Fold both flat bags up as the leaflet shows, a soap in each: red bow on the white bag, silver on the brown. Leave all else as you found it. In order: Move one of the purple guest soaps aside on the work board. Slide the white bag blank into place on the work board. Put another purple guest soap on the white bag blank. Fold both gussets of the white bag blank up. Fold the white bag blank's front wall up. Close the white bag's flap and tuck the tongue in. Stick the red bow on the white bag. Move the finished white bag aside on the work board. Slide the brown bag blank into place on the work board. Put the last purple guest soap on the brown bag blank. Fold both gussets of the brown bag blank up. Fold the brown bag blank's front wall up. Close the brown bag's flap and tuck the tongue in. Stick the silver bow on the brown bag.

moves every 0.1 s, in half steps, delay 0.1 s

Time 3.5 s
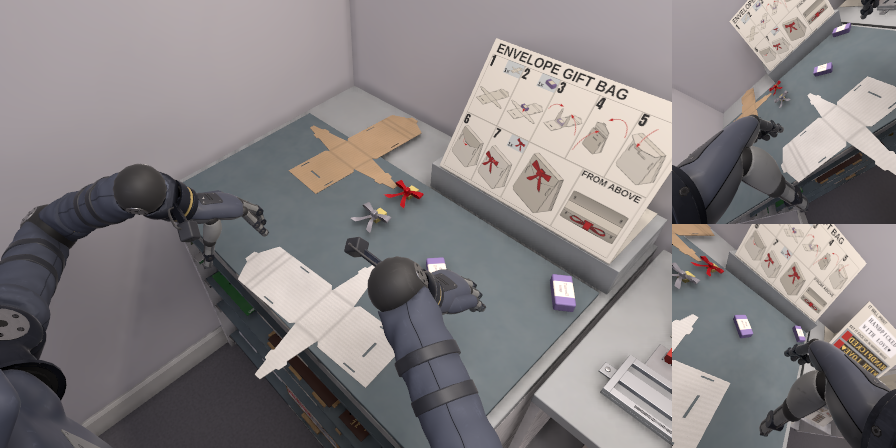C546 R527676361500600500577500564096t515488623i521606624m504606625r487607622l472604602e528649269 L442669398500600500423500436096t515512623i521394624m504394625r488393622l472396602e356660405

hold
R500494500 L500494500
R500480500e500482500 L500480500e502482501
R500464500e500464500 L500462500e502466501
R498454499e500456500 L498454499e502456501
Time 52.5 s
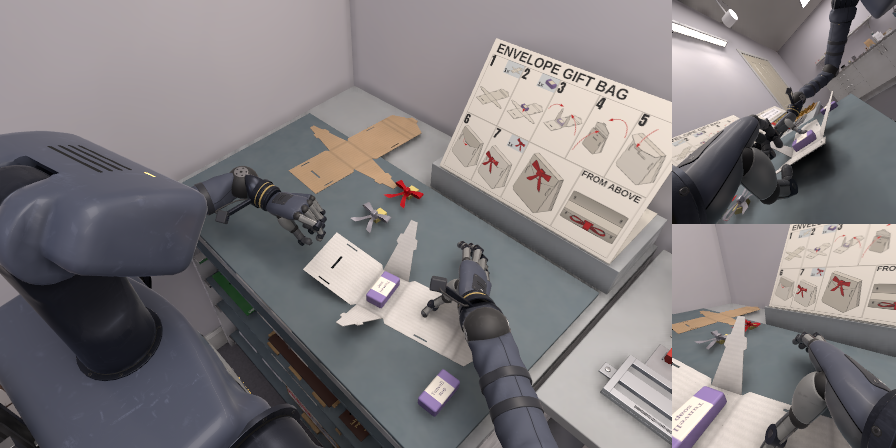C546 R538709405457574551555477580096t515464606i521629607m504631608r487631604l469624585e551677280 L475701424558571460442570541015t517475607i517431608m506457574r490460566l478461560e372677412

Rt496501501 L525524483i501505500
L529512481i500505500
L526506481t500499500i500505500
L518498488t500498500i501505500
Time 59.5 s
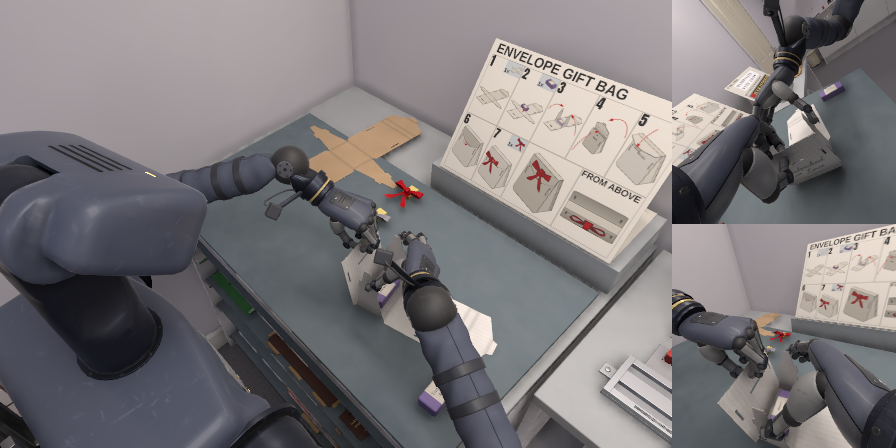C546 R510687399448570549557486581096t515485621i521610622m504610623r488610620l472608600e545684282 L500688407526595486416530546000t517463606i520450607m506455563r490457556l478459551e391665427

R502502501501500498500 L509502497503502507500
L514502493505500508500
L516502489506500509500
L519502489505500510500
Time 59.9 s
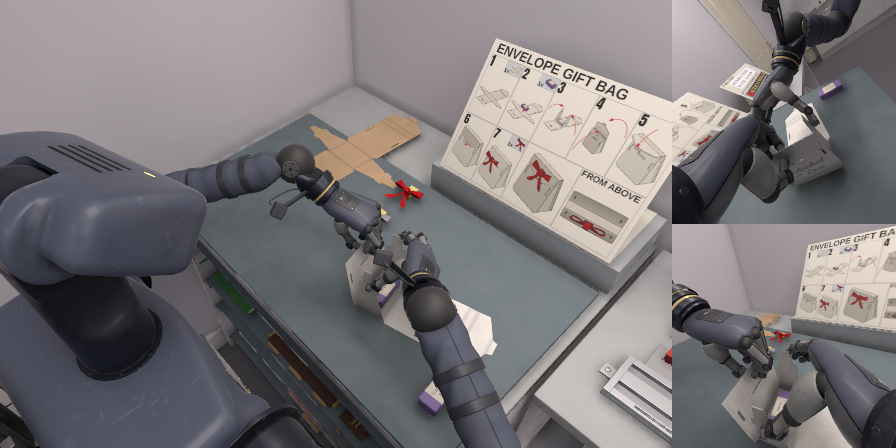C546 R511687399448570549557485581096t515485621i521610622m504610623r488610620l472608600e545684282 L502688406522597488415525547000t517463606i520450607m506455563r490457556l478459551e395665427

L519504489505500510500
R500500500 L516504489505500508500
L515506491505500508500
L515506491505500508500
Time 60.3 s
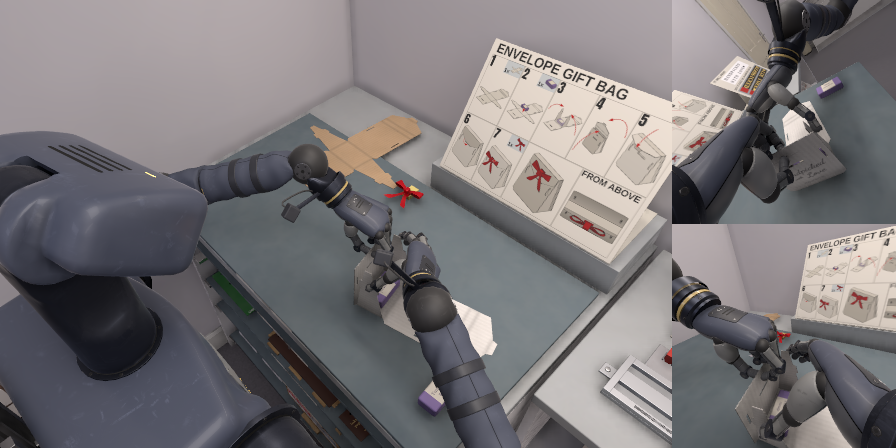C546 R511687399448570549557485581096t515485621i521610622m504610623r488610620l472608600e545684282 L506688403515599493414516548000t517463606i520450607m506455563r490457556l478459551e403664428

L514506493503500507500
L509506494501500506500
hold
hold
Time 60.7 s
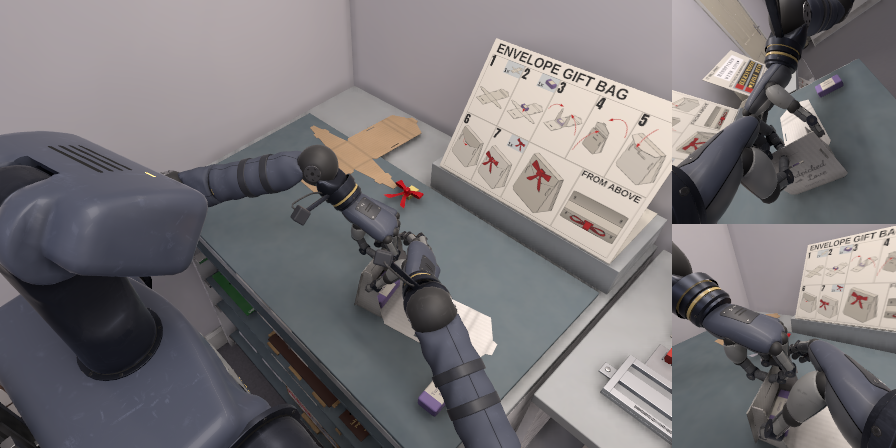C546 R511687399448570549557485581096t515485621i521610622m504610623r488610620l472608600e545684282 L507688402511599495413512548000t517463606i520450607m506455563r490457556l478459551e407663429

R515482491498500503500
R534464481492498505500t500501501i500497502m500496502r500496502l500495503
R554460468491490503500t500509504i500490504m500489502r500488502l501490506
R564468460491478499500i500489503m500489501r500488501
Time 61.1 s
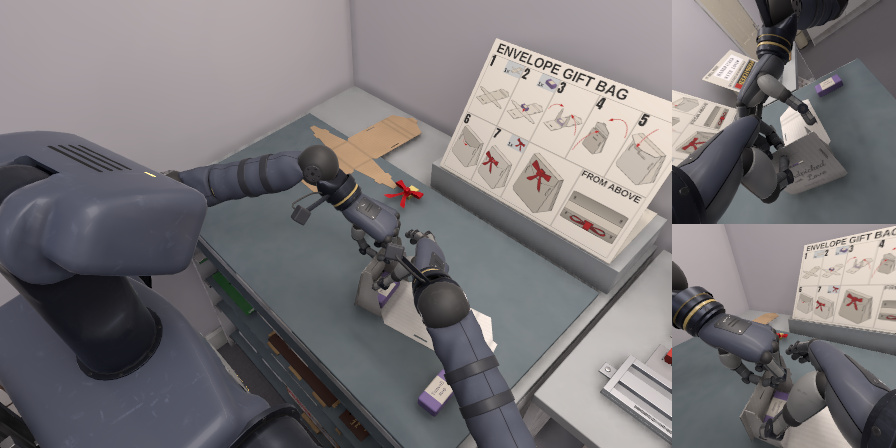C546 R517681395445571545555490583096t515487622i521606624m504605625r488605621l472603603e551677279 L507688402511599495413512548000t517463606i520450607m506455563r490457556l478459551e407663429

R557484463506464487500t500509502i500490501m500489500r500488500l500494503
R544500472520452477500t500507500i500490500m500487500r500488500l500492503
R537510476525450473500t500505500i500487500m500487500r500487500l500491503
R536510478527452472500t500511500i500486500m500488500r500488500l500491502
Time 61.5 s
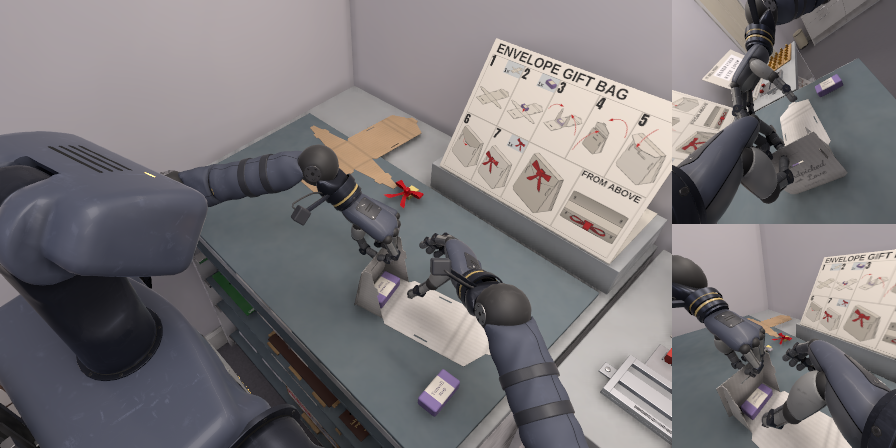C546 R527680388444575534525476594077t515498624i521590625m504588625r488588621l472592608e557667270 L507688402511599495413512548000t517463606i520450607m506455563r490457556l478459551e407663429

R535510479528450471500t500512500i500487500m500488500r500488500l500486501
R536510478529448469500t500511500i500487500m500488500r500488500l500486501
R533510478529446469500t500511500i500488500m500488500r500489500l500488500
R531512477527448470500t500511500i500496500m500495500r500495500l500495500
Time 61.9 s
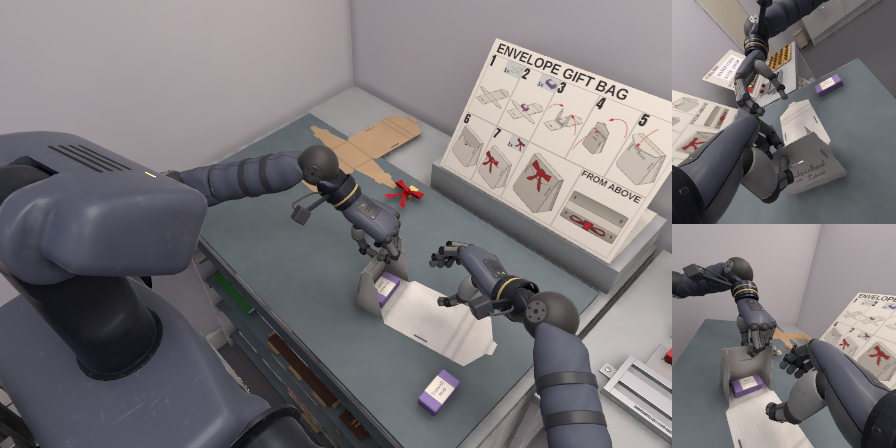C546 R535682383449580530483456588046t515512625i521573625m504573625r488573621l472575609e556669271 L507688402511599495413512548000t517463606i520450607m506455563r490457556l478459551e407663429

R534510477527448470500t500511500i500496500m500496500r500497500l500497500 L498502503
R534510477527448470500t500500499i500499500m500499500 L496500507498502499500
R538512474527448470500t500503499i500495500m500497500 L490500508498502496500
R544516469526450471500t500501500i500501500m500501500 L486500510498500496500
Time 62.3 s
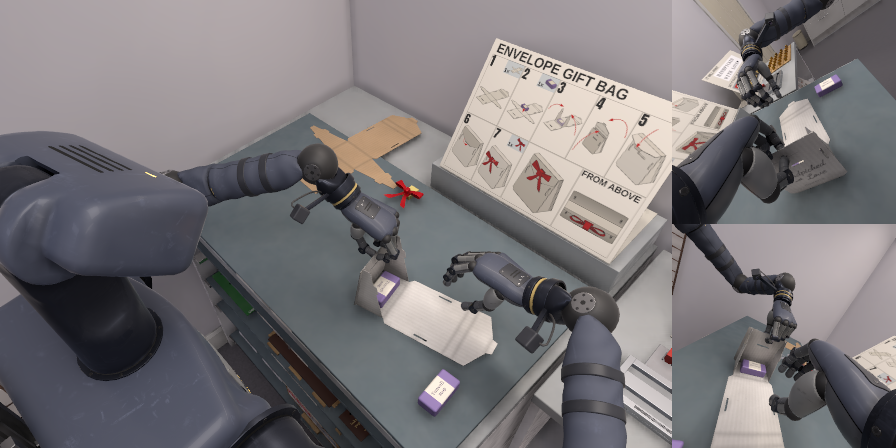C546 R541684378455584529447449568036t515519624i521570625m504570625r488570621l472572609e555670275 L507688402511599494414512549000t517463606i520450607m506455563r490457556l478459551e406663429

R564524456517466480500t500506500i500499500m500499500 L482500512498500496500
R582534443t500501500i500501500m500501500 L484500514498500496500
R570544450t500502500i500499500m500499500 L486502510498500496500
R541548469t500505500i500497500m500498500 L491502506
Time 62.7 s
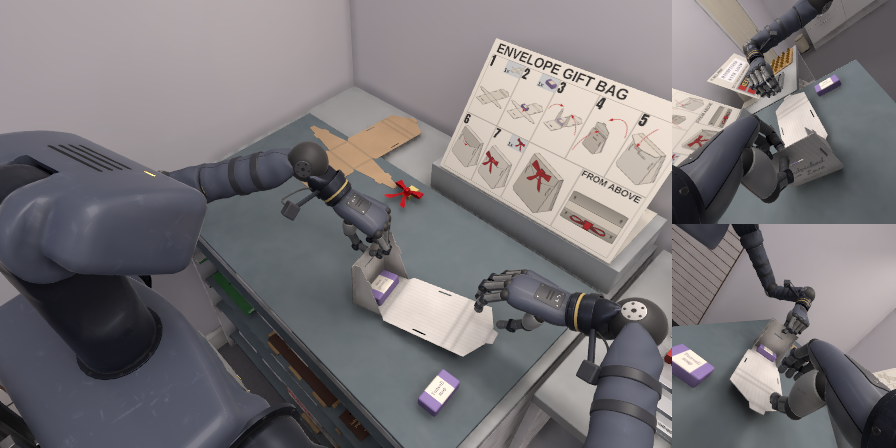C546 R557692367459586530430449550032t515522624i521569625m504569625r488570621l472572609e556669277 L503688405514599493414516548000t518463606i520450607m506455563r490457556l478459551e401663429

R516532489t500501500i501500500m500500501 L495502504
R503512499t500500501i500501500m500501500
R499502502t500499500i500502500
R500500500
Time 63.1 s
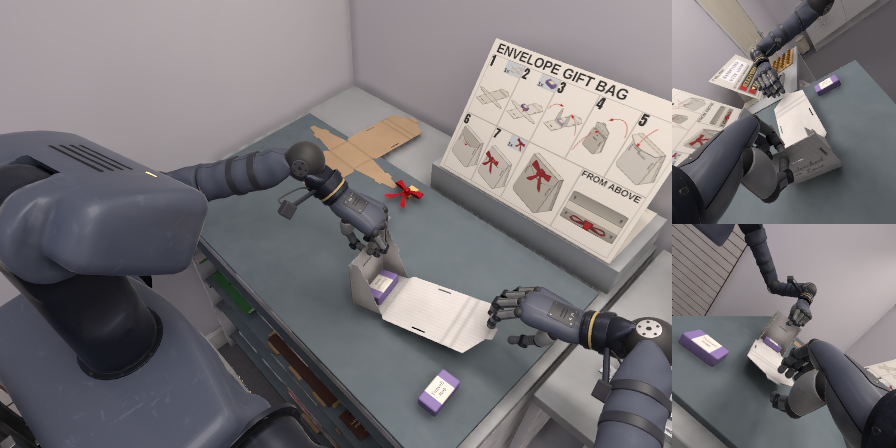C546 R559696365459586529430450550030t515524624i521569625m504569625r488570621l472572609e556670277 L503688405514599492414516548000t518463606i520450607m506455563r490457556l478459551e400663429

R500500500 Li501506496
R488508507 Lt501492497i502509494m500500501r500500501
R477516514500502500500e497506498 Lt501489495i502512492
R468516520 L503502499
R470512521t500502500i500497500m500497500r500497500l500497500 L507502497501502503500m500500499r500500499
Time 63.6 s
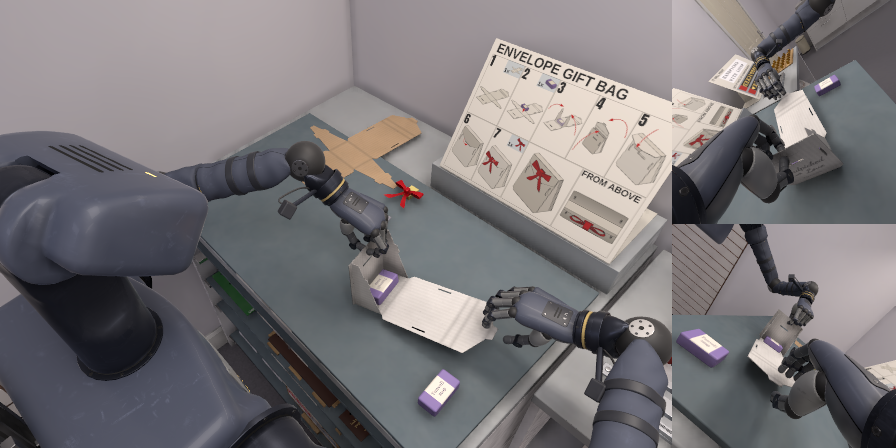C546 R556698367459586529430450551030t515524624i521569625m504569625r488570621l472572609e555671277 L503688405514599492414516548000t517463606i520450607m506455564r490457557l478459551e400663429

R480520513t500504500i500496500m500495500r500495500l500495500 L512502493t502488494
R498530503i500496500l500495500 L516504489502500504500
R507536497t500504500i500496500m500495500r500495500l500494500 L518504488
R507536497t500503500i500496500m500495500r500495500l500494500 L516506489502500504500t501490496i502510493
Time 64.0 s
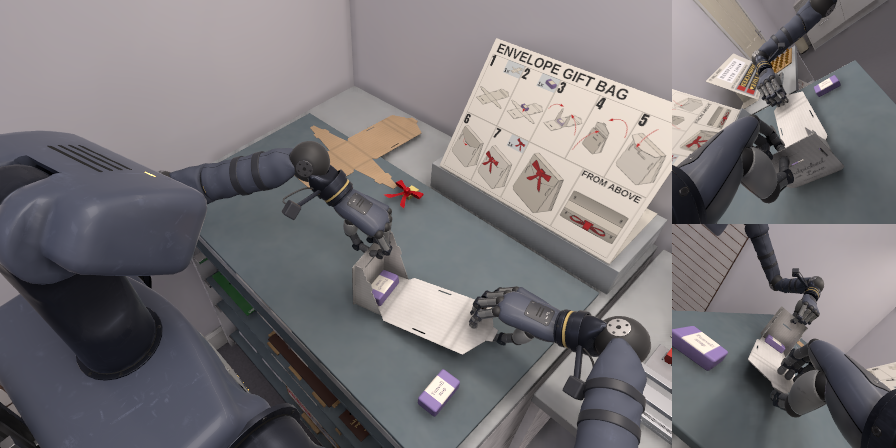C546 R553703369459586530430450551022t515528624i521565625m504565625r488565621l472567609e553673278 L505688404512599493414514549000t517463606i520450607m507455563r490457556l478459551e404663429

R501526498492500490500t500503500i500495500m500495500r500495500l500494500 L512504493t501496498i501504497
R499516502485500479500t499503500i500495500m500495500r500495500l501494500 L506498499t500501500i500499500
R499508502479500470500t499499500i500495500m500501500r500495500l501494500 L502460501497498498500t500502500i500498500e503480509
R496504502477500466500i500495500m500501500r500495500l500494500 L502416501491492496500t500504500i500497500
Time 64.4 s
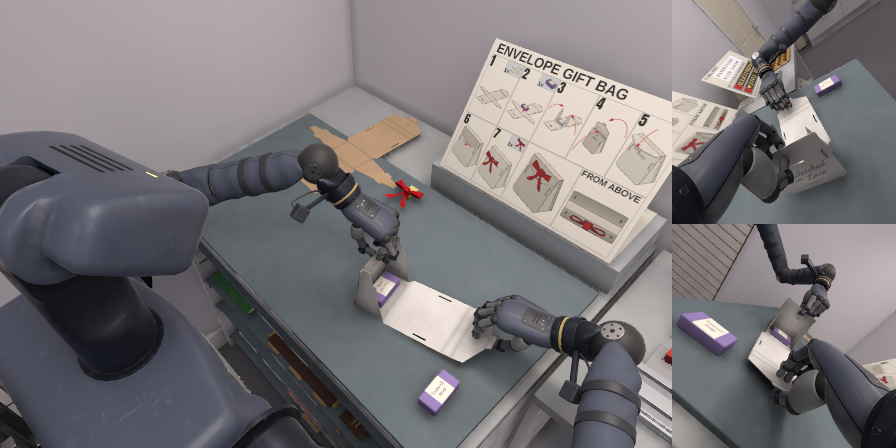C546 R553708369468592523426460554015t515530624i521559625m504560626r488558622l472559610e554672278 L507688402510599494414512549000t517464606i520449607m507455563r490457556l478459551e407662429

R497502501477500466500t500498500i500495500r500495500l500495500 L499416502476478497500t500505500i499496500
R497504501477500469500t501506499i500498499m500498499r500498500l500500499 L495448504462464497500t500510500i498486500m500501505r500502503l501502502
R499504502480500473500t501511498i500496498m500497499 L492478509454458494500t500509501i498486500m500502507r500502506l501502505
R499504502483500475500t501512497i500495498m500496499r500499500l500501500e512478510 L491494511452456493500t500504500m500502507r500502506l500502505
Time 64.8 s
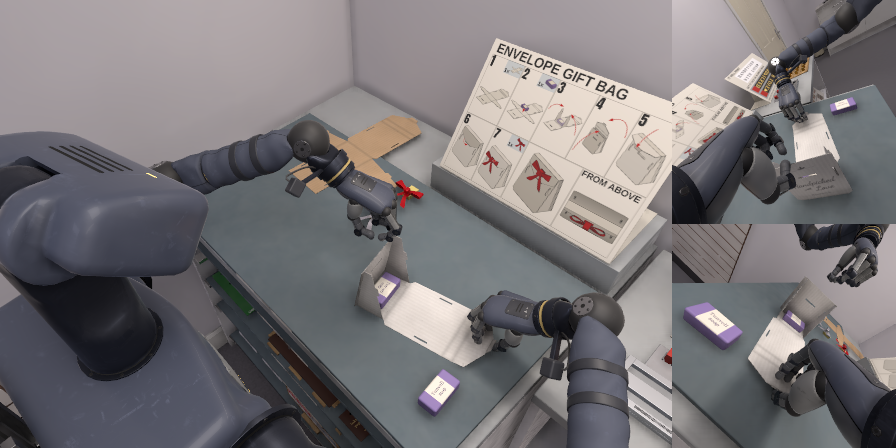C546 R554709369488599508420485558016t515528625i521558626m504561625r488554622l472554609e557668279 L507674402515597480408521533005t517470606i519443607m507456564r490458557l478459552e404659430

R500504500485500479500t501512497i500494498 L490504508452456493500m500500506r500500502
R501502498489500484500t501510497i500495498m500497499 L491508506452454493500m500499504r500500502l500500502
R500500500493500488500t500507498i499496499r500499500l500499500 L491508506452454493500m500499503r500500502l501500502
R498500499495500492500t500507498m500498500 L488510507454456494500r500501503
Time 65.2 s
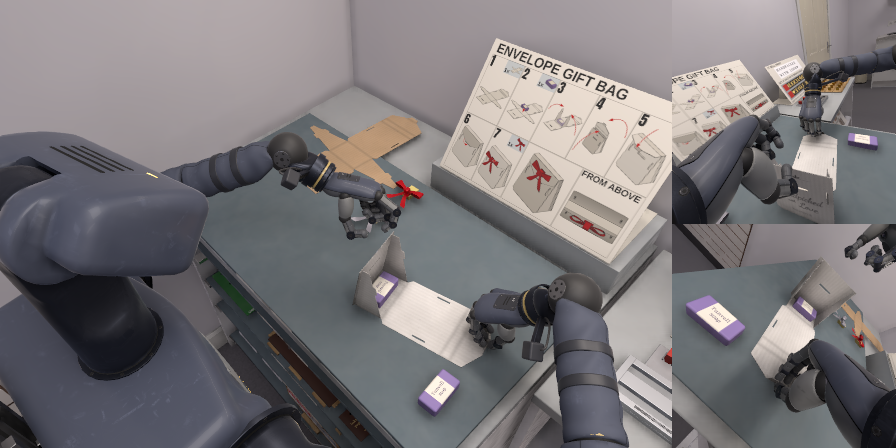C546 R554710368505600497419506559000t516539622i521553624m504556624r488553622l472555609e559664282 L506673403533582453406530486014t517474606i518433607m507457573r490460563l478461557e389666426

Rt501508498i499495499m500498500r500499500l500499500 L490512505453456496500r500500502l500500502
R500500500t501509497i500494498m500498500r500499500l500499500 L490514505451456495500r500500502
Rt502511496i500493497m500497499r500498500l500498500 L491518503452456493500
Rt502512496i500492497m500497499r500498500 L491522503452456493500
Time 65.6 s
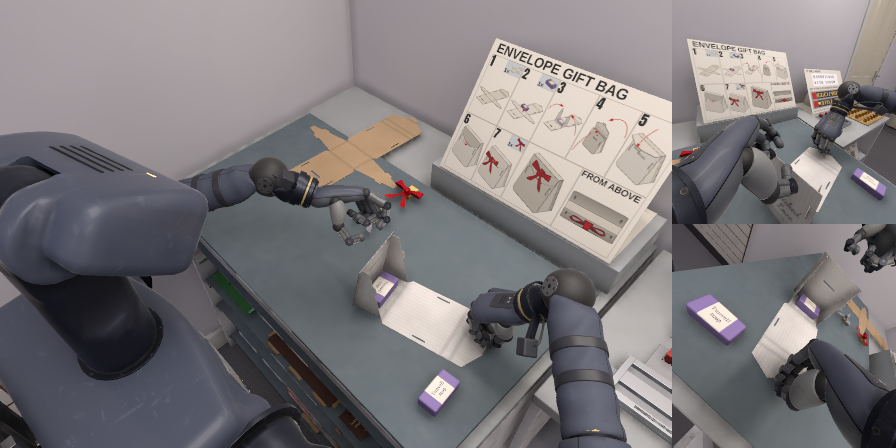C546 R554710368507600495420509559000t515540622i521552624m504554624r488551622l472553609e559664282 L504675404553561441418522448014t517474606i518433607m507456574r490460565l478461559e379672420

Rt502513495i499491497 L493536500452456493500
R500498500t502514494i499490496m501497499r500499500l500499500 L495552497454458494500
R500488500t502516494i499489496m501496499r500499500l500499500 L505556492469470497500
R499474502t502517493i500488495 L516548486487486499500
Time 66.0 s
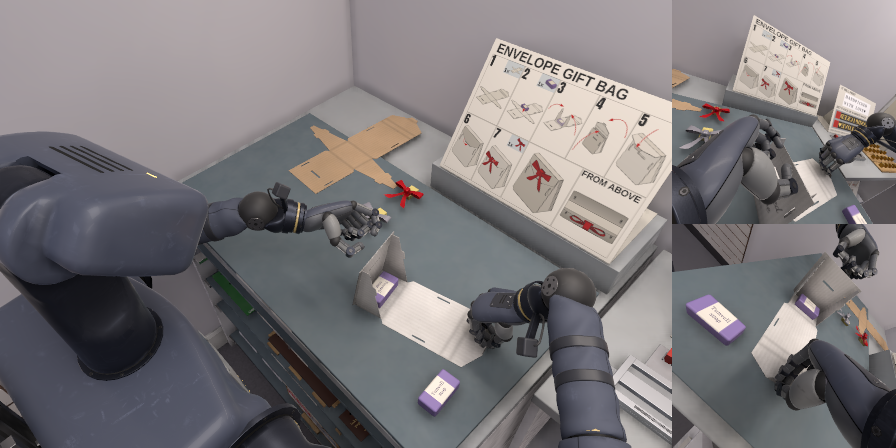C546 R554709368507600495420508559000t516541622i520552625m504553624r488550622l472552609e559664282 L503683404573539444438503421014t517474606i518433607m507456574r490460566l478461559e375687405

R495448504r500499500l500499500 L516530489497496501500
R490426508i499487494m500495498r500499500l500498500
R480412513
R471406519
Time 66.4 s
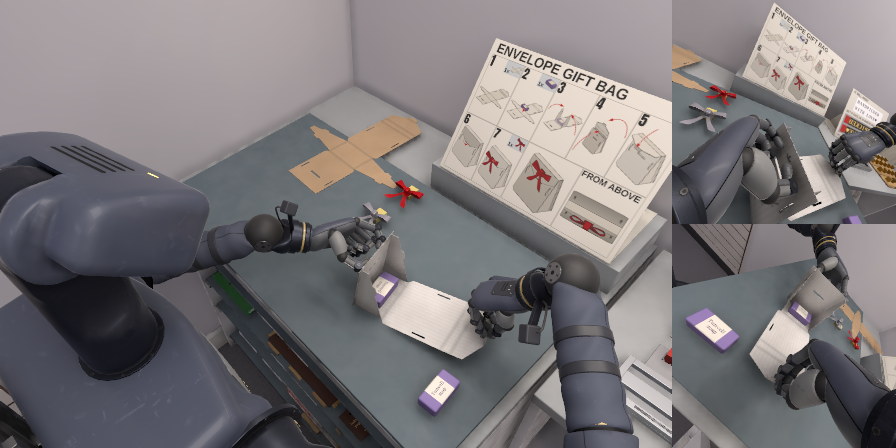C546 R553699369507600495420509559000t516541623i522552625m505553625r488549622l472550609e560661283 L506688403575537446441500419014t517474606i518433607m507456574r490460566l478461559e377690402

R464410527
R460418529
R460436529
R467454522501500503500
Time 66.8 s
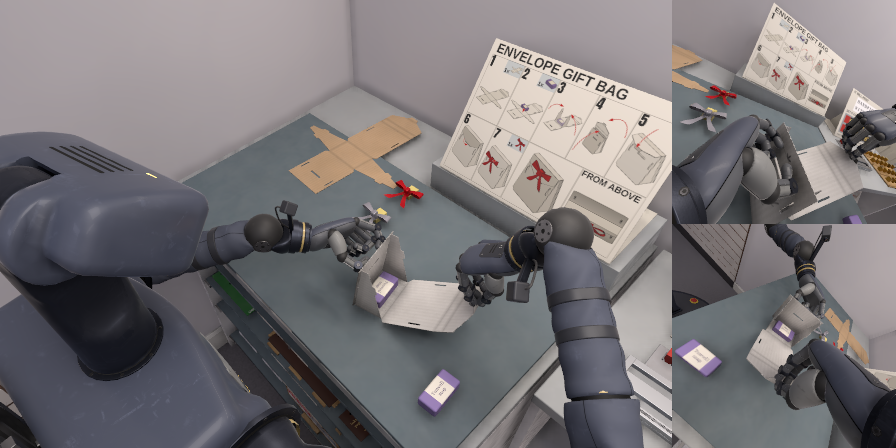C546 R545679375507600495420509559000t516541623i521552625m504553625r488548622l472549609e562654293 L506688403575537446441500419014t517474606i518433607m507456574r490460566l478461559e377690402

R496490502509500513500
R526528481517500525500e499526450 L501500498
R548560466523500534500
R554576461527500536500
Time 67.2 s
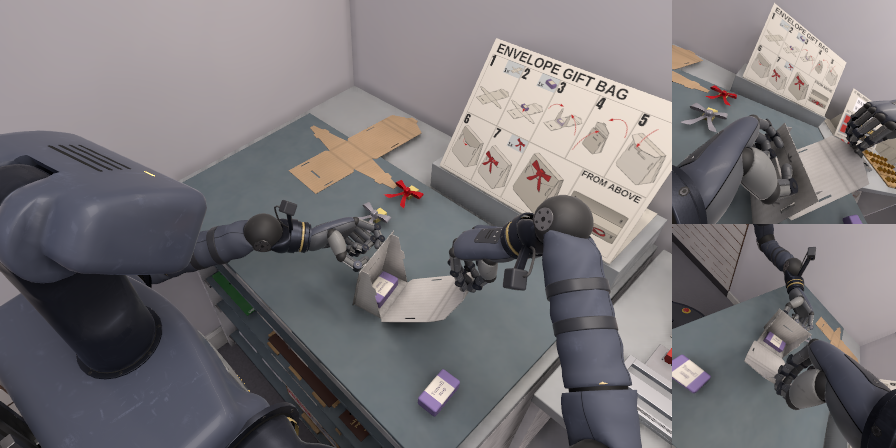C546 R545679375495600503419494559000t516541623i521552625m504553625r488548622l472549609e561658285 L506688403575537446441500419014t517474606i518433607m507456574r490460566l478461559e377690402

R547586464527500536500
R539588473526500538500t501514495i499489496m500496498
R527564480527500536500t500505498i499496498m500499499
R518536488524500532500t500499500i500501500m500501500r500501500l500501500
